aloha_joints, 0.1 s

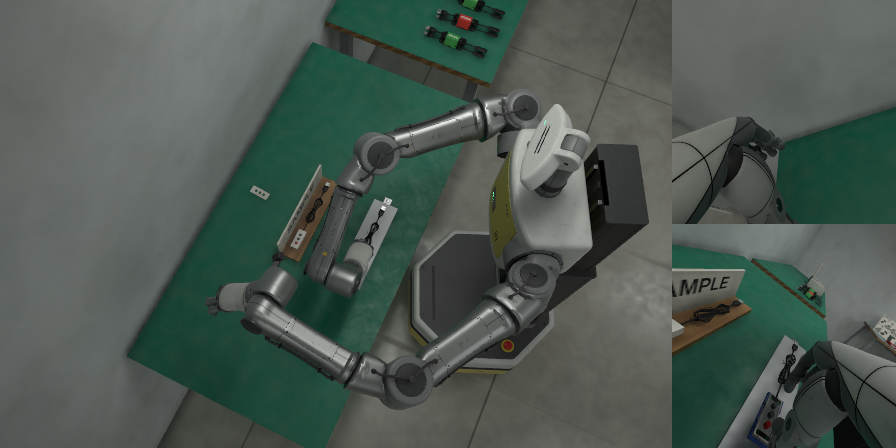R joints 99 3 -107 60 -66 102 2, 497 81 54, -2 -5 -100, -38 -92 5, 21, tips 15 24 122, 17 75 123, 7 47 80, -11 43 71. L joints 89 62 -69 70 -100 68 -151, 775 277 297, 0 0 -100, -100 0 0, 104, tips 9 10 133, 25 -112 135, 6 -113 135, -11 -113 131. Torso joints 674. Camera 505 637 1780, 3 -36 -93, -100 -4 -1
[1.545, 1.080, -1.205, 1.217, -1.742, 1.185, -2.629, 1.00, 0.009, 0.010, 0.133, 0.025, -0.112, 0.135, 0.006, -0.113, 0.135, -0.011, -0.113, 0.131, 1.734, 0.046, -1.860, 1.052, -1.144, 1.780, 0.032, 0.20, 0.015, 0.024, 0.122, 0.017, 0.075, 0.123, 0.007, 0.047, 0.080, -0.011, 0.043, 0.071, 0.674]

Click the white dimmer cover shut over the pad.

[1.546, 1.080, -1.205, 1.216, -1.742, 1.186, -2.630, 1.00, 0.009, 0.010, 0.133, 0.025, -0.112, 0.135, 0.006, -0.113, 0.135, -0.011, -0.113, 0.131, 1.782, 0.097, -1.822, 1.071, -1.094, 1.833, 0.066, 0.18, 0.015, 0.026, 0.122, 0.017, 0.074, 0.123, 0.006, 0.047, 0.080, -0.011, 0.043, 0.071, 0.674]
